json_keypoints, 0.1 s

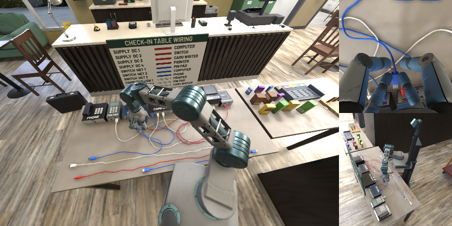R 309 456 91, -6 -2 -100, 55 84 -5, 26, tips 0 -25 158, 25 0 157, 0 20 159, -22 0 160. Base. Head 16 54. Camera 10 184 721, 57 16 -81, 28 -96 0
{"arm": {"points": [315.6, 458.3, 210.3, 296.2, 436.6, 91.7, 321.3, 474.8, 89.4], "thumb": [0.0, -25.2, 157.6], "index": [24.9, 0.0, 157.2], "middle": [0.0, 19.6, 159.0], "ring": [-22.2, 0.0, 159.7]}, "base": [0.0, 0.0, 0.000], "head": [0.279, 0.941]}

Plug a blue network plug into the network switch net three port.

{"arm": {"points": [320.0, 494.1, 182.2, 307.6, 477.6, 62.9, 320.7, 505.9, 61.8], "thumb": [0.0, -25.9, 157.6], "index": [25.5, 0.0, 157.3], "middle": [0.0, 9.1, 154.4], "ring": [-8.9, 0.0, 154.0]}, "base": [0.1, 0.0, 0.000]}
